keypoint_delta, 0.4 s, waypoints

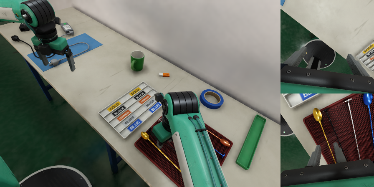R 122 518 238, 0 100 0, 83 1 56, 34. L -305 432 516, -1 100 0, 97 1 -22, 110. Camera 614, 5 75 66, 100 -7 0

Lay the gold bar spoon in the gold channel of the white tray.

R519550472505500493495500506 L500500499
